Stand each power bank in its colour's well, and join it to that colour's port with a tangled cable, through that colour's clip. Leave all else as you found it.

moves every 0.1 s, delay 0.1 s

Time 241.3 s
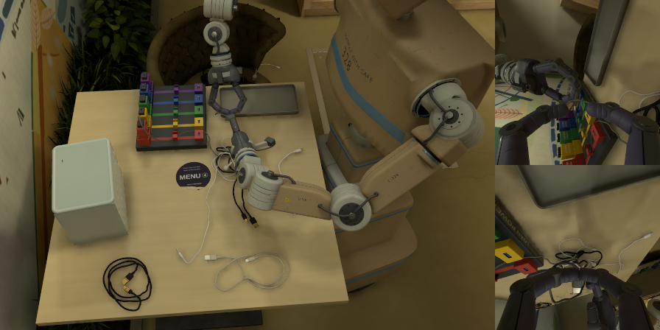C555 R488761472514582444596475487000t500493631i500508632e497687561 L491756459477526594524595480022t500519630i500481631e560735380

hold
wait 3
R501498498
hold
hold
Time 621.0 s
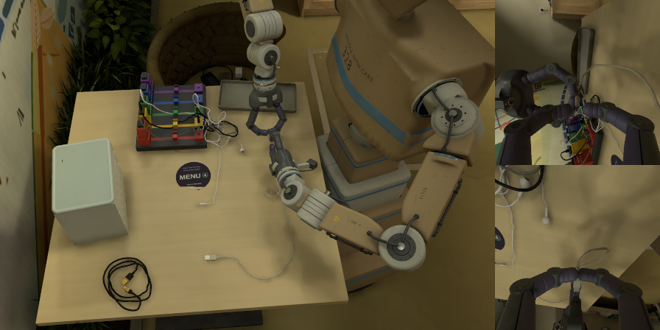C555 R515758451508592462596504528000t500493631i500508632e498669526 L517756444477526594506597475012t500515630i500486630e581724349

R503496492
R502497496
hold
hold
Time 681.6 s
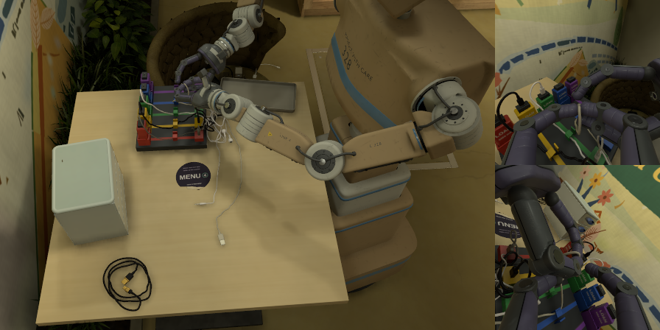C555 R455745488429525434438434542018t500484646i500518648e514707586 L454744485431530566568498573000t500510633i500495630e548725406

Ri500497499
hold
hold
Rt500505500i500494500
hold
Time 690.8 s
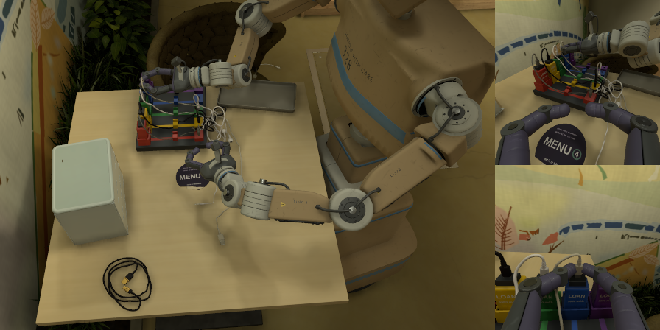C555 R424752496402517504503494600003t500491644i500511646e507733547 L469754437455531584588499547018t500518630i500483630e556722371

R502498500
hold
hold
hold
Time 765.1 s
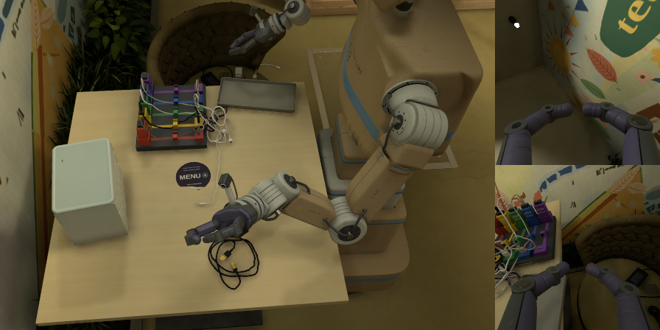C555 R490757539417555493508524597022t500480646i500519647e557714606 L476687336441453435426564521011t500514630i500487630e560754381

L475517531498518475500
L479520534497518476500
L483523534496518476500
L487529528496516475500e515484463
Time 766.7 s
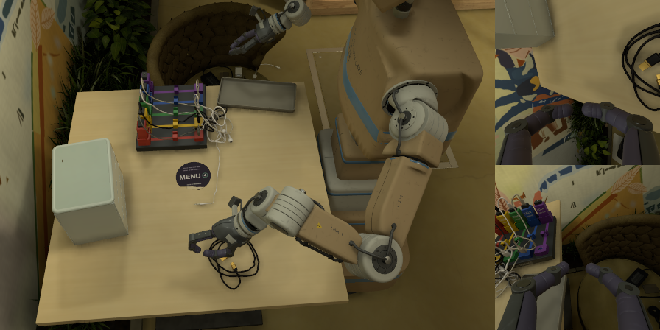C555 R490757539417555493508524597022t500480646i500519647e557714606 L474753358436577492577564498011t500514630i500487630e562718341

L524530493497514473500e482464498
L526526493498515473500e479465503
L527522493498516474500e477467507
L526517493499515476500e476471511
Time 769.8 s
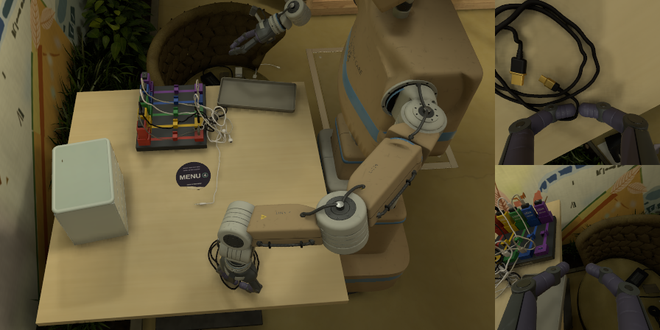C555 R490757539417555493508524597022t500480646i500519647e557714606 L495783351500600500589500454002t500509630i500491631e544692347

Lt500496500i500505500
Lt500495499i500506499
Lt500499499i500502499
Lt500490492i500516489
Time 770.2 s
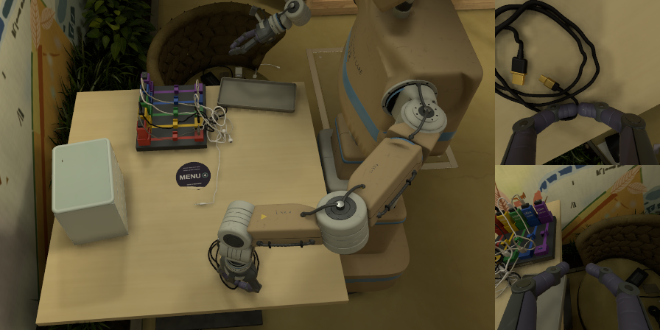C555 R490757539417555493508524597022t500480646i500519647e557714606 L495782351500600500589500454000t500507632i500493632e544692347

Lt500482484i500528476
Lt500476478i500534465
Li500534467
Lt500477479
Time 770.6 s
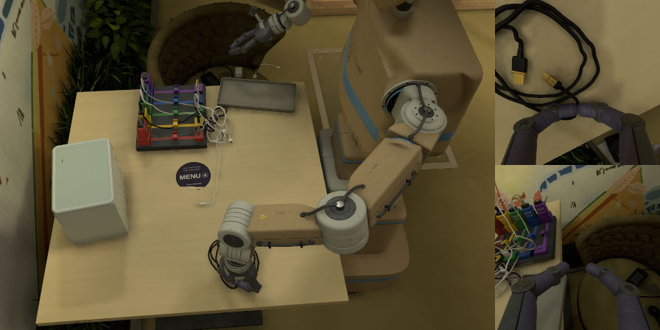C555 R490757539417555493508524597022t500480646i500519647e557714606 L495782351500600500589500454000t500507631i500493631e544692347

hold
hold
L502499499
L503499497
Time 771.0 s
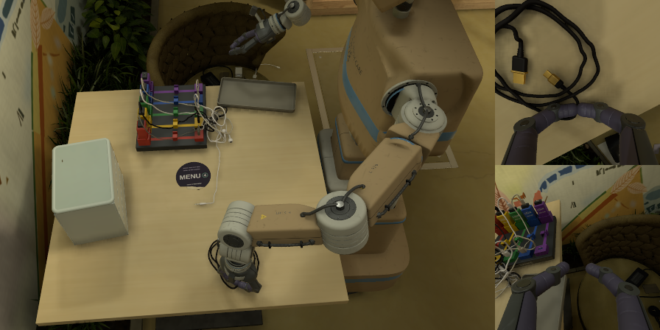C555 R490757539417555493508524597022t500480646i500519647e557714606 L495782351500600500589500454000t500507631i500493631e544692347

L505499494
L506498491
L506498489
L506498488
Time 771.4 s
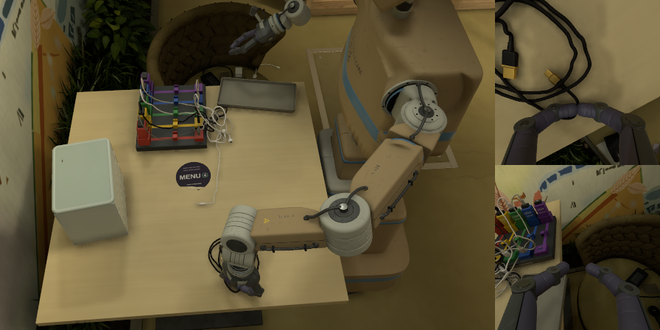C555 R490757539417555493508524597022t500480646i500519647e557714606 L497782348500600500589500454000t500507631i500494631e546692346

L507497487500501501500i500534466
L508496487500502501500
L508496488500503500500
L507496488500503500500
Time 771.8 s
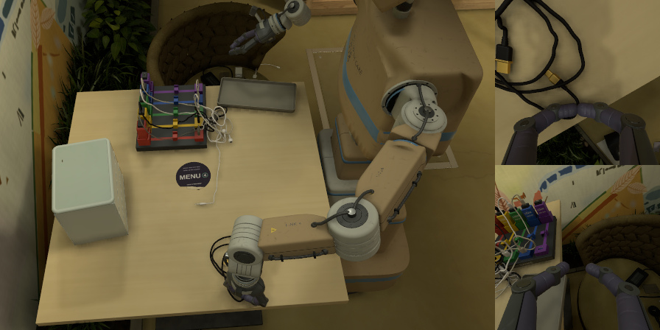C555 R490757539417555493508524597022t500480646i500519647e557714606 L499782342499600500588501452000t500507631i500494631e549692344

L505496491499502500500
L504497495499502500500
L502498498
L501498499500500500500
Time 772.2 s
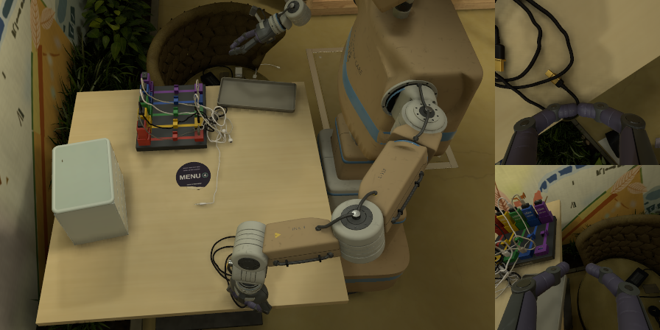C555 R490757539417555493508524597022t500480646i500519647e557714606 L501781338500600500586500449000t500507631i500494631e551691342

hold
hold
hold
L502498498500503500500
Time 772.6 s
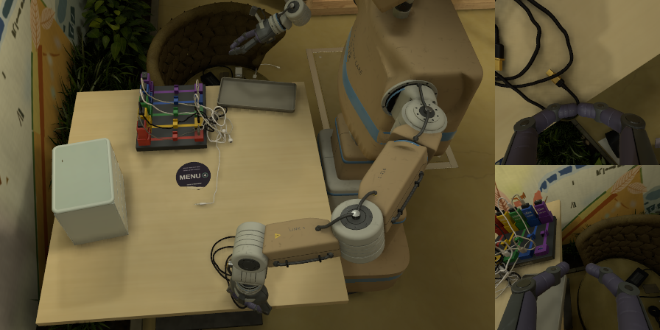C555 R490757539417555493508524597022t500480646i500519647e557714606 L501781338500600500586500449000t500507631i500494631e550691342

L502498495500506500500
L502497490500511500500
L503496487500515500500
L502496490500519500500
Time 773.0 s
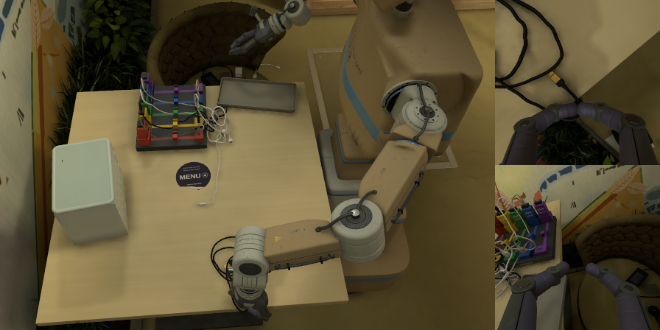C555 R490757539417555493508524597022t500480646i500519647e557714606 L501780334500600500579500439000t500507631i500494631e550691342

L501496493500523500500
L500497497500524500500
L500496500499526500500
L500496501499526500500
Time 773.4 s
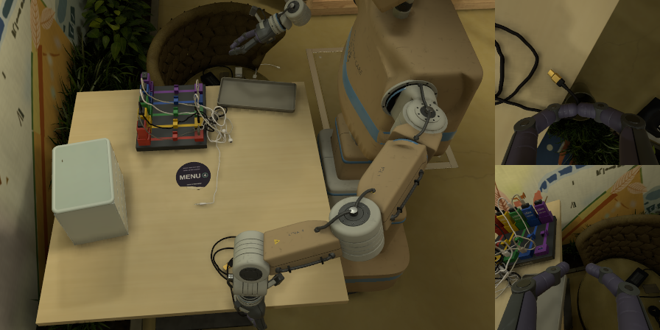C555 R490757539417555493508524597022t500480646i500519647e557714606 L501779332500600500553500416000t500507631i500494631e550690343

L499496501500527500500
L499495503500526500500e494493504
L498493505500526500500
L497490509500526500500
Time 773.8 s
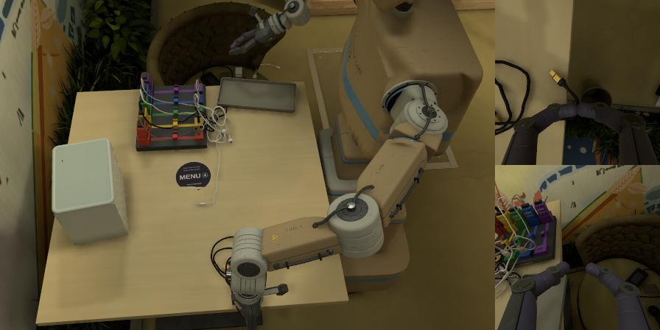C555 R490757539417555493508524597022t500480646i500519647e557714606 L500778332500600500516500401000t500507631i500494631e549688344

L495489512500526500500
L495488512500525500500
L496488511500523500500
L497491509500518500500
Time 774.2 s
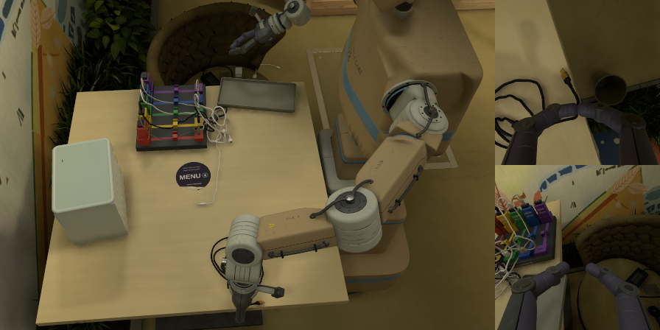C555 R490757539417555493508524597022t500480646i500519647e557714606 L498774337500600500477500403000t500507631i500494631e548685345

L498494507500511500500
L500496504500505500500
hold
hold
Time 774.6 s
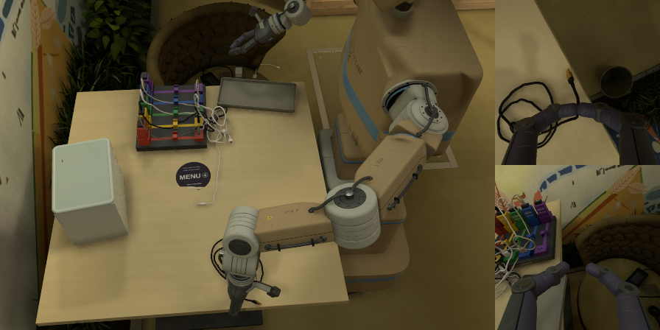C555 R490757539417555493508524597022t500480646i500519647e557714606 L497772339500600500463500407000t500507631i500494631e547683346

hold
hold
L500494502499504502500
L498490504498509503500
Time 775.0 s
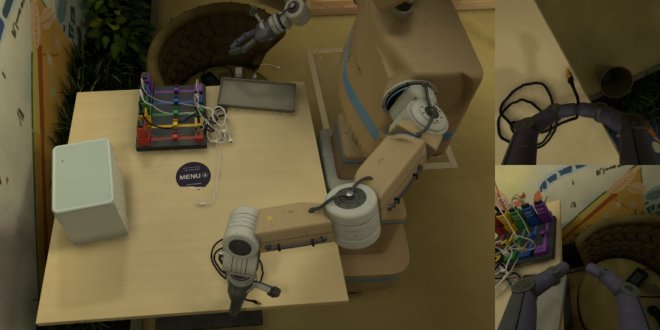C555 R490757539417555493508524597022t500480646i500519647e557714606 L497772339500600500463500407000t500507631i500494631e547683346

L496483507496515505500
L494478509494520506500
L493475511494523507500
L493473511494525508500e513486495
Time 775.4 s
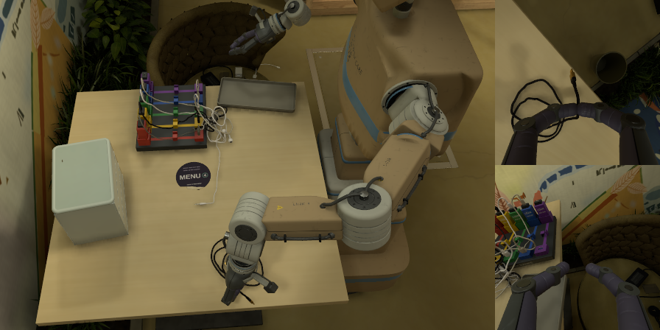C555 R490757539417555493508524597022t500480646i500519647e557714606 L494764342491599494441490420000t500507631i500494631e551679343

L493472511493526509500
L492473511493526508500
L492472512493526508500
L493471512492525508500
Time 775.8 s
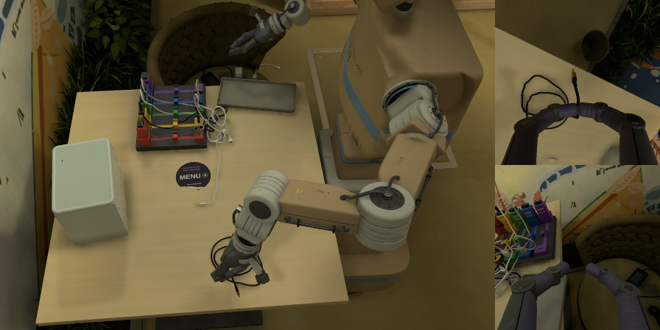C555 R490757539417555493508524597022t500480646i500519647e557714606 L490753347475596491417474451000t500507631i500494631e557674341

L493468513491524509500
L492464514489524509500
L492462515487523509500
L492461516487522510500e508488501
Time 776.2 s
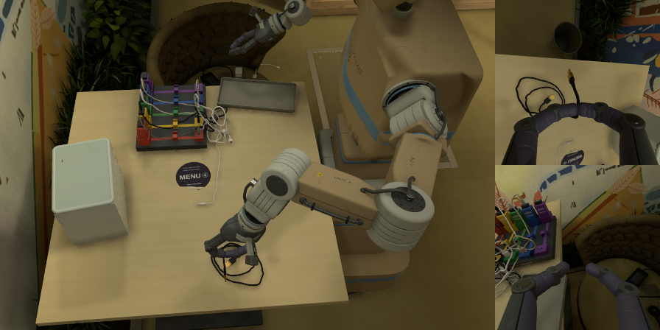C555 R490757539417555493508524597022t500480646i500519647e557714606 L486739352459590489410458488000t500507631i500494631e563672339

L492460517486522510500t500476479
L493460516486521510500
L493460515486521510500
L494459514485521509500
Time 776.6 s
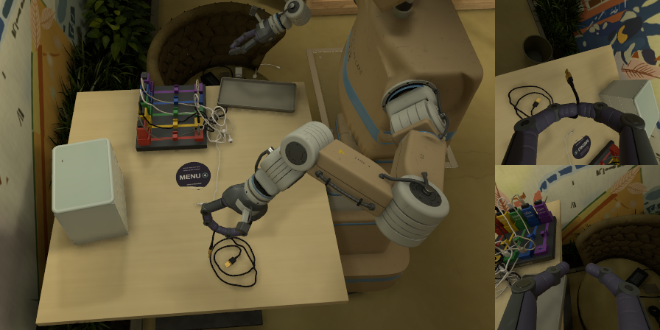C555 R490757539417555493508524597022t500480646i500519647e557714606 L482721360441580488421446528000t500506631i500494632e566667339

L497459512483519508500
L499457511481519507500t500476478
L500457510480518506500e506484506
L501456510479517507500e507483506
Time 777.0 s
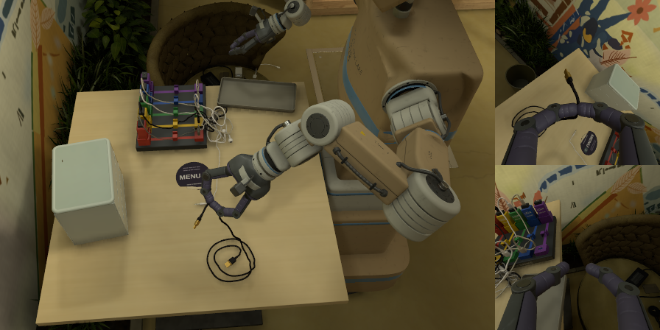C555 R490757539417555493508524597022t500480646i500519647e557714606 L480703365428569488441449563000t500506631i500494632e569663339

L502455509479517507500
L502456509479517507500
L501457508479516506500
L501458508479516506500
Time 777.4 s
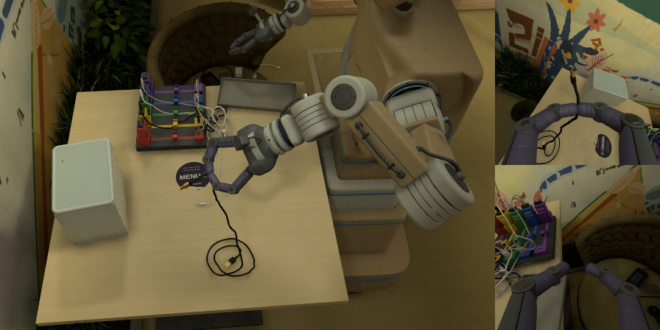C555 R490757539417555493508524597022t500480646i500519647e557714606 L480683369418556488466469589000t500506631i500494632e573657341

L501459509480516506500
L502461508481515506500
L501470505486511505500e507495501
L501480503491507503500
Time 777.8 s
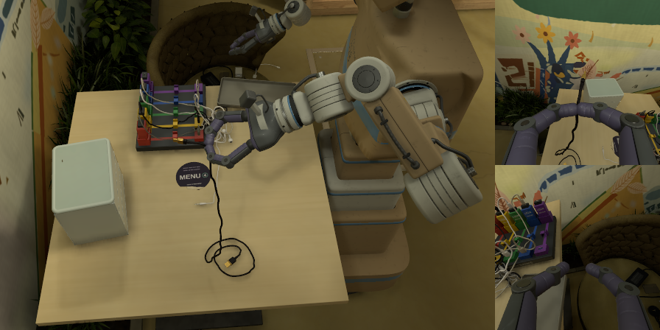C555 R490757539417555493508524597022t500480646i500519647e557714606 L480668372412546492487492599000t500506631i500494632e575654342

L501490502495504502500
hold
hold
hold
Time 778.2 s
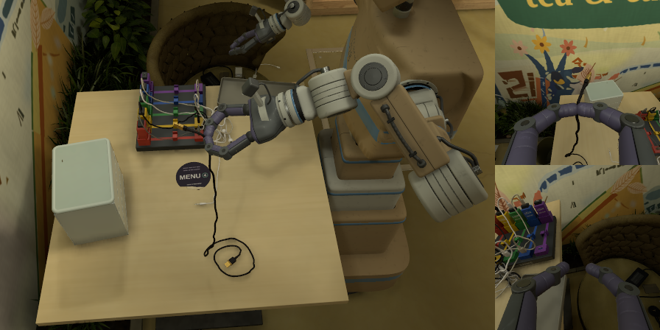C555 R490757539417555493508524597022t500480646i500519647e557714606 L480663373410543494494500600000t500506631i500494632e577653342

hold
hold
L502492500501500502500
L504485500501500504500
L505475500501500507500
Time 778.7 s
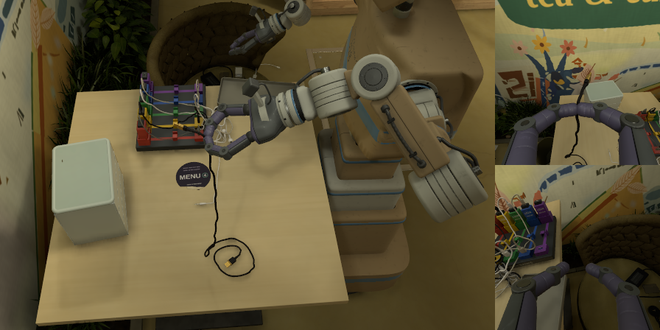C555 R490757539417555493508524597022t500480646i500519647e557714606 L480662373409542495494499600000t500506631i500494632e577653342

L506466500502499509500e501500500
L507460500503499511500
L507457500503499512500
L507457500503499512500
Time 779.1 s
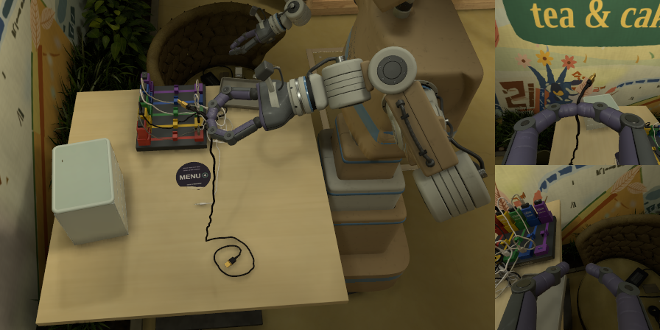C555 R490757539417555493508524597022t500480646i500519647e557714606 L482651372405532495493496600000t500506631i500494632e579653342

L507457501503500512500e498498501
L508456500502500512500
L507457500502499512500
L507456500503499513500
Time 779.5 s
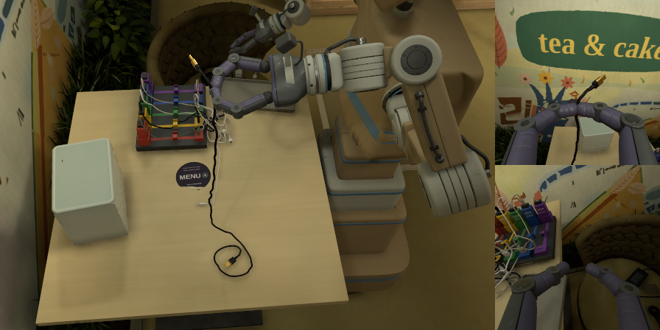C555 R490757539417555493508524597022t500480646i500519647e557714606 L484632372401516496494490599000t500506631i500494632e579652343

L507457500503499513500e496497503
L508458501504500513500e493498503
L509458501505500512500e493497504
L510457501506501512500e495496504
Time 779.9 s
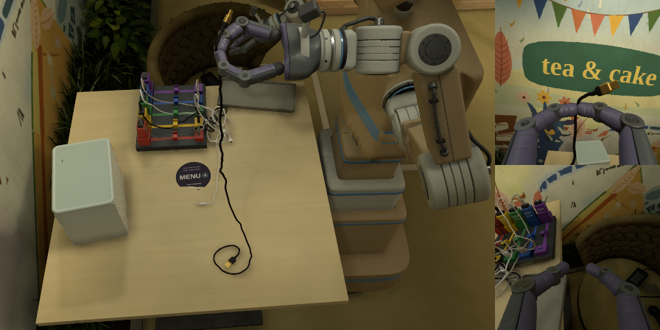C555 R490757539417555493508524597022t500480646i500519647e557714606 L487611372400496495496483598000t500506631i500494632e578650345

L511457502508502512500e493496504
L511458502509503512500e493495505
L511458502509503511500e493495506
L512457502508503512500e491494507
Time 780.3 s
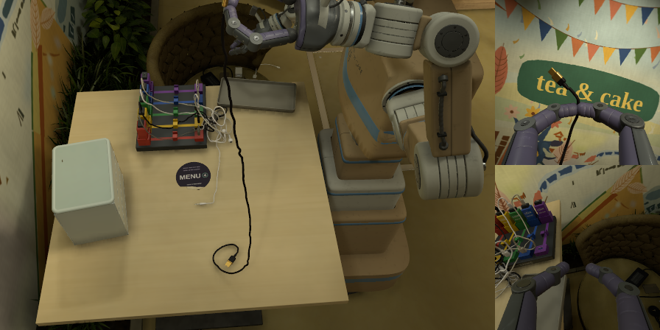C555 R490757539417555493508524597022t500480646i500519647e557714606 L491592373402480496503471596000t500506631i500494632e576647347

L512458502508503512500e488495508
L512459502509503512500e490493509
L512458503509503512500e490492511
L512457503509503512500e490491512
